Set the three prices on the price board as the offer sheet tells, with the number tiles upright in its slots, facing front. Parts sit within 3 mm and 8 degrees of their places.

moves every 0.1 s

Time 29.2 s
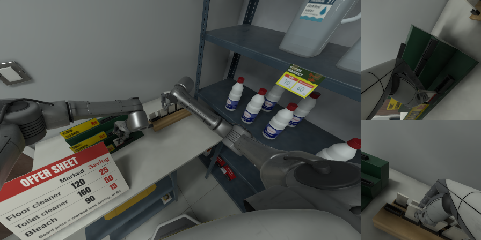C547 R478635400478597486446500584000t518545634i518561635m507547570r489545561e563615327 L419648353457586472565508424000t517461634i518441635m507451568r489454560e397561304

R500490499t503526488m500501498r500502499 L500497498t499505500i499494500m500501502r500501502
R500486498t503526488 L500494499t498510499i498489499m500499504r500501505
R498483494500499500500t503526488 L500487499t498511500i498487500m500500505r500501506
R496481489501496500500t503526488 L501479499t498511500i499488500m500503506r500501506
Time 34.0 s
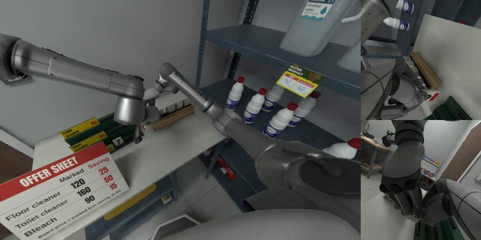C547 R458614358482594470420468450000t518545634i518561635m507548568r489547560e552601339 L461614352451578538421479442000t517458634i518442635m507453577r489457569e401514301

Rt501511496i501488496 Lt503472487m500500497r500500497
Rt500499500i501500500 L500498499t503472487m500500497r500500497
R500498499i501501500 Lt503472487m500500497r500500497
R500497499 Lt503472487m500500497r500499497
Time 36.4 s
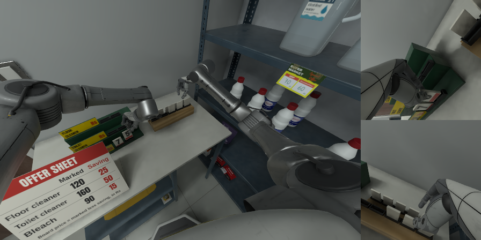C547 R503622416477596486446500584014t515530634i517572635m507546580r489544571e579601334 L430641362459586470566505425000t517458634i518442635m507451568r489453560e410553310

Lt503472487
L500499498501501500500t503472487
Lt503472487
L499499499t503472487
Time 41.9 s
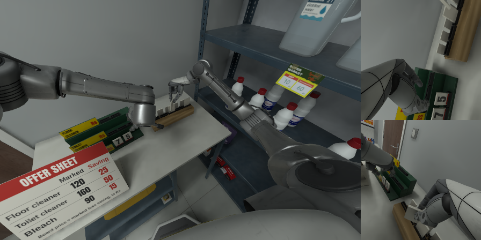C547 R489614393476595479406483529000t517542634i518557636m507549568r488547560e579600335 L442623357445583501510507401020t514475634i516423635m507454579r489456571e404532307

R465507467503468507500t502528487 L521482488498531502500e491477491
R465504466503468507500t502528487 L521483487498531502500e490478490
R464502465503468507500t502528487 L522483487498531502500e487479488
R462499463503469507500t502528487 L522483487498531502500
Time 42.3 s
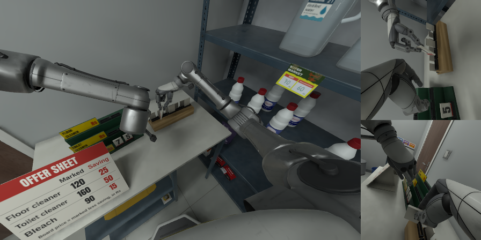C547 R475616379478594473406473482000t517542634i518557636m507549568r488547560e566600338 L452615353447582524463504407020t514475634i516423635m507453580r489456571e400522303

R462497461503472506500t502528487i506470484 L522483487498530502500
R466495463502479504500t502528487 L522481487498530502500
R473494467501486503500t502528487 L523480487498530502500
R482494472501493502500t502528487 L523479488498527502500
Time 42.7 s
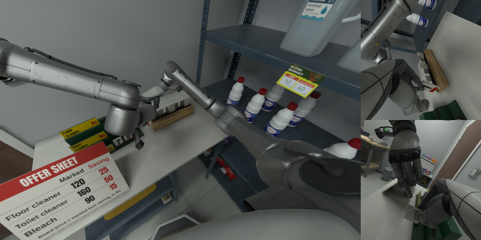C547 R461615364481593470418468452000t517542634i518557636m507549568r488547560e554599340 L463608348459580544426499432020t514475634i516423635m507453580r489456571e397512297

R490494479t502528487 L520481491499522501500
R497497489t502528487 L514488496499513500500
R500499497499500500500t502528487 L508496500499506499500
Rt502528488
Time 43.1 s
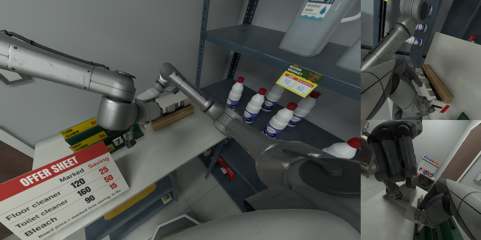C547 R458614359481594470420468450000t517542634i518557636m507549568r488547560e552601339 L469602347469580551413497451020t514475634i516423635m507453580r489456571e397506294

Rt502528488
Rt502528488
Rt502528487
Rt502528487
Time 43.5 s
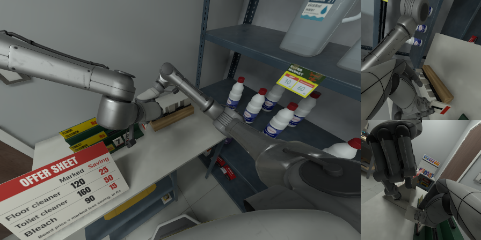C547 R458614359481593470420468450000t517541634i518557636m507549568r488547560e552601339 L469603347469581551413498451020t514475634i516423635m507453580r489456571e397506294

Rt502528487
Rt502528487 L501499499
R501500499t502528488
Rt502528488 L501499499
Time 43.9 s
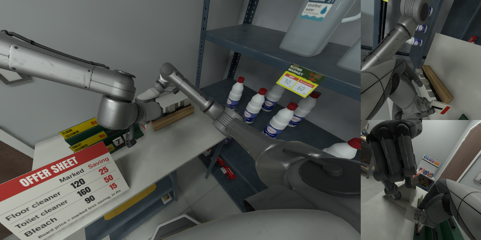C547 R459614359481593470420468450000t517541634i518557636m507549568r488547560e552601339 L469603347469581551413498451020t514475634i516423635m507453580r489456571e397506294

Rt502528488
Rt502528487
Rt502528487 L500500499500500501500
Rt502528487 L499505502498498504500t501497500i500504500
Rt502528488 L496512507495495509500t501496500
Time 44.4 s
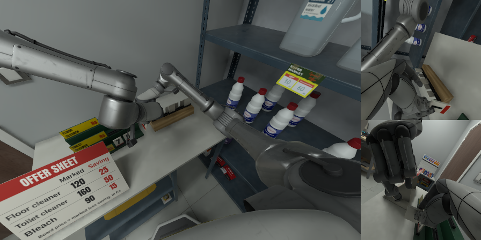C547 R459614359481593470420468450000t517541634i518557636m507549568r488547560e553601339 L469603348467580549414495450019t514474634i516424635m507453580r489456571e399506295

Rt502528488 L493519511493492514500i500505500
Rt502528488 L491522513492491516500t501497500i500505500
Rt502528488 L490521511494493512500t501497500i500505500
Rt502528487 L490516507i500505500
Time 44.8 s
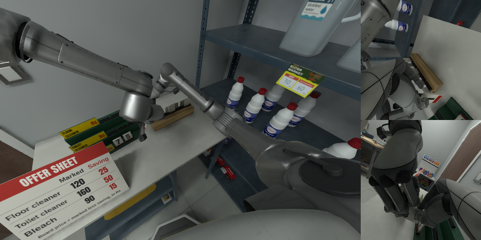C547 R458614359481593470420467450000t517541634i518557636m507549568r488547560e552601339 L464612352446576536423473442012t515470634i517430635m507453580r489456571e412505302

Rt502528487 L491509502t500497500i500505500
Rt502528488 Lt500497500i500505500
Rt502528488 Lt500497500i500505500
Rt502528488 Lt501497500i501505500
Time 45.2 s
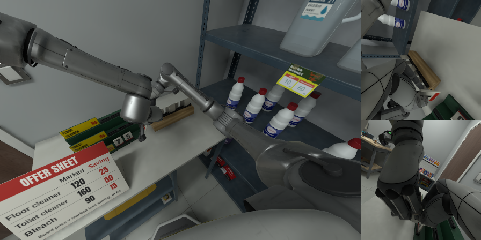C547 R459614359481593470420468450000t517541634i518557636m507549568r488547560e553601339 L463615353446576536423473442005t516466634i517436636m507453580r489456571e412507302

Rt502528488 Lt501497500i501505500
Rt502528488 Lt501497500i501505500
Rt502528488 Lt500497501i500505500
Rt502528488 Lt500497501i500505500
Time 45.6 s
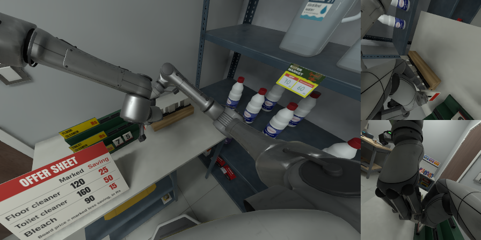C547 R459614359481593470420467450000t517541634i518557636m507549568r488547560e552601339 L462615353446576536423473442000t516463634i518441636m507453580r489456571e412507302

Rt502528488 Lt501496500i500500499
Rt502528488 Lt501494500i500500499
Rt501528488 Lt501496499i501504499
Rt501528488 Lt502486495i503516494m500500498r500500499
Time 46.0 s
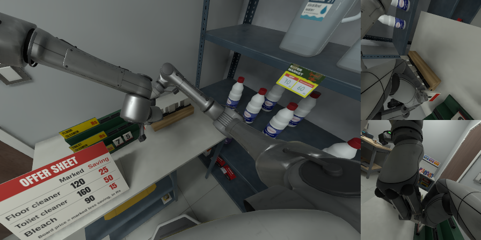C547 R459614359481593470420467450000t517541634i518557636m507549568r488547560e552601339 L463615353446576536423473442000t517461635i518442636m507453580r489456571e412507302

Rt501528488 Lt503475489i505527488m500500496r500500497
Rt501527488 Lt504469486i506532484
Rt501525489i505472486 Lt504469486i505530485m500500497r500500497
R500498499t500512496i502487495 Lt504469486m500500497r500500497
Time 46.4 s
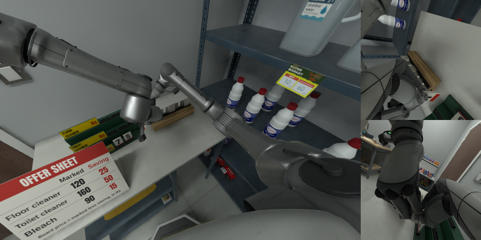C547 R459614359481593470420467450000t517542634i518557636m507549568r488547560e552601339 L463615353446576536423473442000t517460634i518445636m507453576r489456568e412507302

Rt500499500i500501500 Lt504469486m500500497r500500497
R500498499 L500498498t504470487m500500497r500500497
R500497499 Lt504470487m500500497r500499497
R501492501t500499500i500500499 L500498499t504470486m500500497r500499497
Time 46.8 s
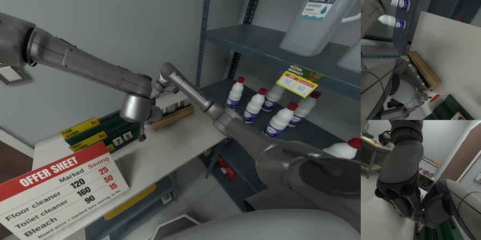C547 R459613359481593470420467450000t517540634i518560636m507549568r488547560e552600339 L463615353446576536423473442000t517460634i518445636m507453573r489456564e412507302

R503486503t500498500i500501500 Lt504470486m500500497r500499497
R506487510500503499500t499495499i499506499m500500502r500499502 L498503497t504470486m500500497
R509492518499508498500t499492500i499510499m500501504r501497506 L494509495t504470487m500499498r500499498
R513499529498516496500t498490500i498514498m500500505r501497507 L485512497502493499500t504470487m500499498
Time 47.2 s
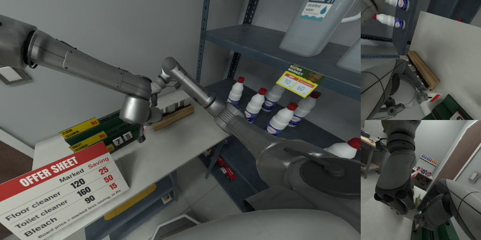C547 R461609362481594470418468453003t516537634i517563635m507549569r488546561e554598341 L462616353446576536423473442000t517460634i518445636m507453569r489455561e411508303

R516505539497525495500t499491500i499510500m500498508r501498507 L474510501504483498500t504470487m500499499r499498499
R518509542497530494500t499495500r500499505 L468506504506475497500t504470486m500499499
R517510541497532493500m500500504r500500504 L466502507507470497500t504470486
R516509538497533493500m500500502 L466499508508467497500t504470486
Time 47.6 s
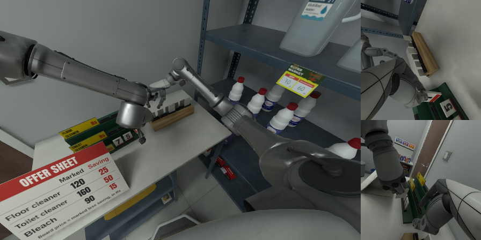C547 R468612381478594473403475494018t515527634i516575635m507547577r489543570e562598340 L449620354440576522446481418000t517460634i518445636m507451568r488453560e406514303

R516508537497533493500m500500502r500500501 L467498509508467497500t504470487
R515508536497532493500i500499500 L469497510508467497500t504470487
R515509536497532493500m500500502 L469497510508467497500t504470487
R515510537497533493500 L469497510508467497500t504470487
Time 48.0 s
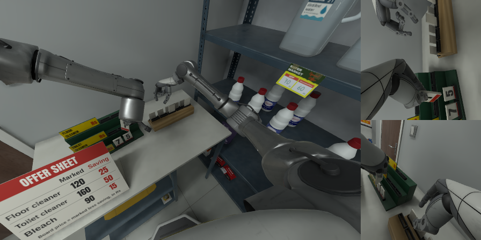C547 R475616398476595478410487540018t515527634i516575635m507547579r489544571e567598339 L435619358438579500491493401000t517460634i518445636m507451568r488453560e404519304

R515511539498533493500 L469498510508467497500t504470486i505529485
R514513539498531493500 L467500509507466497500t504470486
R513516537498528493500 L465502508507466497500t504470486
R508519528499521495500 L464506507507469498500t504470487
